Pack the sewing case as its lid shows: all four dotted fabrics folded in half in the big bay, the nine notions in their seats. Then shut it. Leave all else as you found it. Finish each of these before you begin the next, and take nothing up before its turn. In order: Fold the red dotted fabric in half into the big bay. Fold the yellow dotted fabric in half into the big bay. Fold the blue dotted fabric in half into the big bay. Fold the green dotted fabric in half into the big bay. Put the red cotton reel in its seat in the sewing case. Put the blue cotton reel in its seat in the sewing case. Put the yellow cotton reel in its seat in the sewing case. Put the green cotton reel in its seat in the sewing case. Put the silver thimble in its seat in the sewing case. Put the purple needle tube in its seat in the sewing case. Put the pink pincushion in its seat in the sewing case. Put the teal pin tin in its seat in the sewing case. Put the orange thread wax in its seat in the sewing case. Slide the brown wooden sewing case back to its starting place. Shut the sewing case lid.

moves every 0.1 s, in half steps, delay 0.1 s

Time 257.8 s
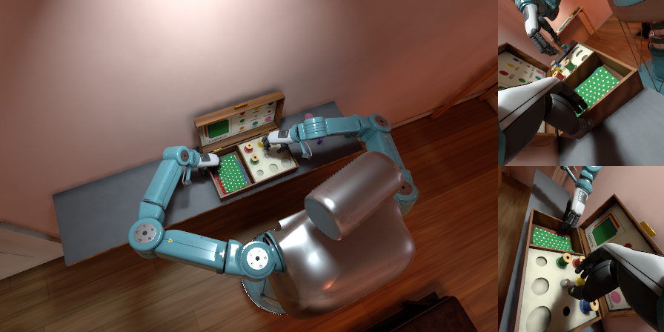C567 R547749378500600500403500525028t515526625i521569626m504568626e638723392 L485767359500600500410500456023t515472624i521434626m504434626e450706283

hold
hold
R517500508t500497500i500502500m500503500
R538500518502502499500
R562502529
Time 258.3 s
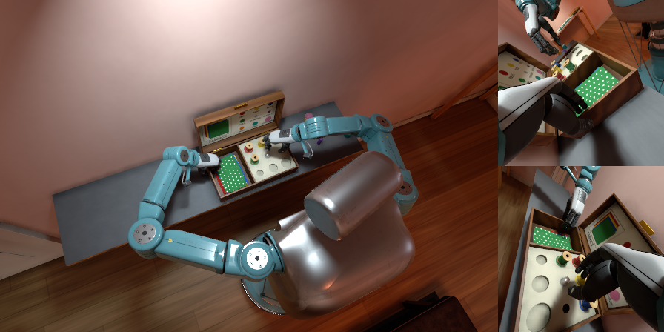C567 R549749379500600500403500525031t515524625i521570626m504570626e639723391 L485767359500600500410500456023t515472624i521434626m504434626e450706283

R574504535500504500500
R580504538
R580504538500504500500
R579506536
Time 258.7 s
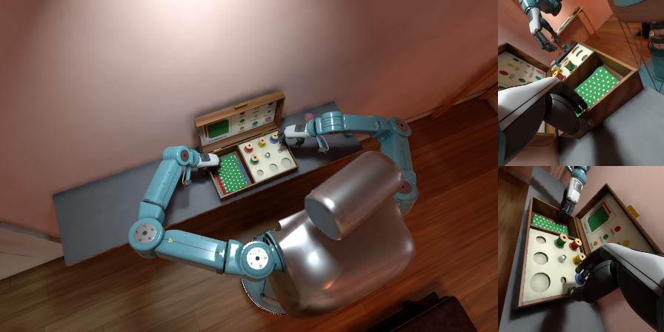C567 R566750388499600501404499528033t515523625i521571626m504571626e660721387 L485767360500600500410500456023t515472624i521434626m504434626e450706283

R578508535499504498500e583478467
R576510536
R579514536500504500500
R584526540
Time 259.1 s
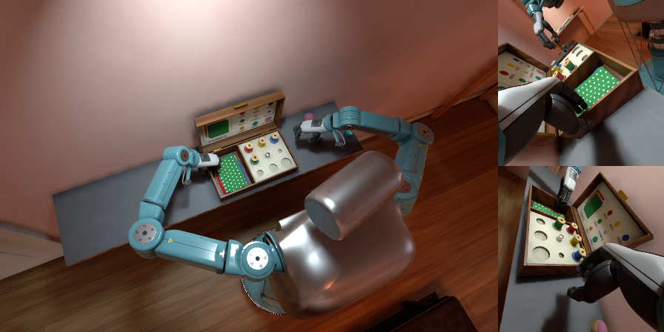C567 R583752395500600500405500530033t515523625i521571626m504571626e677717379 L485767359500600500410500456023t515472624i521434626m504434626e450706283

R588536543500504500500
R584546540
R575550534499504498500
R554548524
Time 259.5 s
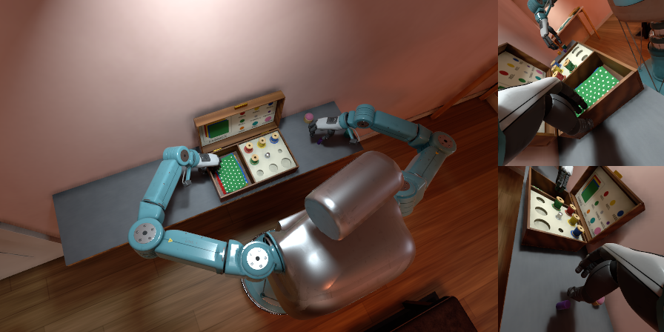C567 R600761403500600500405500532033t515523625i521571626m504571626e690713369 L485767359500600500410500456023t515472624i521434626m504434626e450706283

R534544516
R514538507
R504534502
R500532500
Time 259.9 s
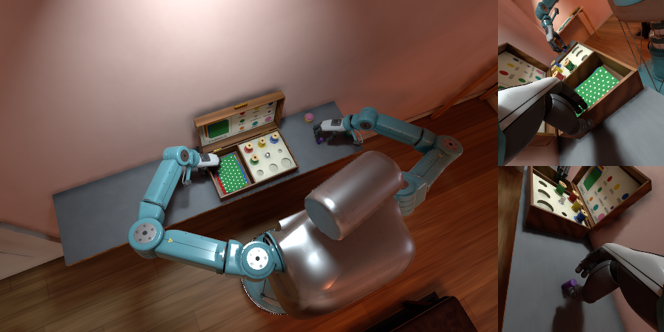C567 R605769405500600500405500533033t515523625i521571626m504571626e692713367 L485767359500600500410500456023t515472624i521434626m504434626e450706283

R500530500
R499524498
R498516501
R500508500
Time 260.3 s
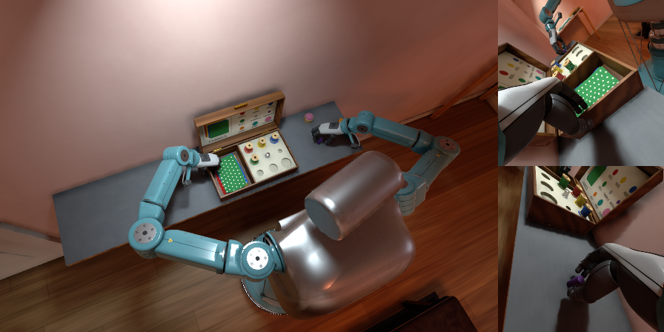C567 R605774405500600500405500533033t515523625i521571626m504571626e691715367 L485767359500600500410500456023t515472624i521434626m504434626e450706283

hold
hold
hold
Rt500507500i500493500m500494500
hold
